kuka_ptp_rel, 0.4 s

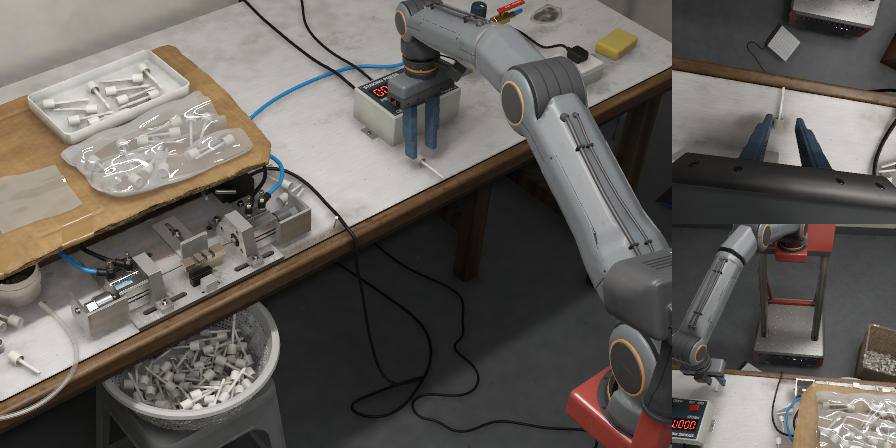R joints 16 62 48 -2 76 -17, 808 -224 52, -11 0 -99, -2 100 0, 40. Torso joints 536. Camera -429 994 1383, 58 -47 -67, -61 -79 3

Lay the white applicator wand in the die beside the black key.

PTP_REL {A1 0.12, A2 1.45, A3 -2.06, A4 -0.01, A5 0.61, A6 -0.14}
